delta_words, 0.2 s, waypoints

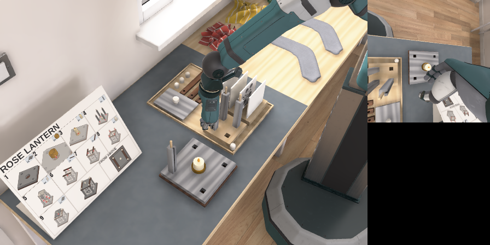R 61 961 831, -19 79 58, 3 60 -80, 32, tips 15 23 124, 24 70 126, 6 70 125. Base. Camera 1197, -1 77 64, 100 1 0

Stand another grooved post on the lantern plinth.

R right 19 down 1 away 17 tipaway 1 ccw 6 tipright 8t500500500i500500500 B500500500
